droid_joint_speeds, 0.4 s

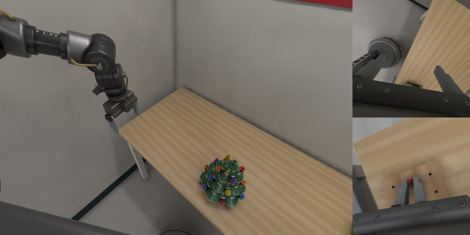R joints 46 79 -121 75 -31 20 -50, 122 -645 34, -27 22 -94, 63 77 0, 12. L joints 114 38 -126 110 -64 11 49, 501 299 338, 0 0 -100, 94 -34 0, 110. Torso joints 939. Base. Camera 128 14 813, 66 13 -74, 19 -98 0

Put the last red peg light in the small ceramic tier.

[0.08, 0.08, 0.01, 0.08, -0.09, -0.03, -0.04, 0.92, 0.00, 0.00, 0.00, 0.00, 0.00, 0.00, 0.00, 0.00, 0.001, 0.000, 0.000, 0.000]
